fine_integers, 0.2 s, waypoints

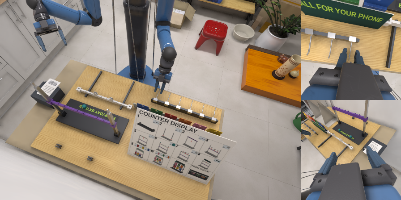R 416 -313 1113, 66 51 -56, 61 -79 0, 94. L 453 258 927, 48 -8 -87, -17 -99 0, 26. Base. Camera 985 257 1763, -48 -4 -88, -18 98 5
41596,-31275,111260,-24011,-8184,-12748,9399,45307,25844,92698,29892,-2599,7796,2601,0,0,0

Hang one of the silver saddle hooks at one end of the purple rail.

41606,-31317,111257,-24016,-8184,-12741,9399,45614,25799,92272,29887,-2596,7791,2601,-5,-13,-4
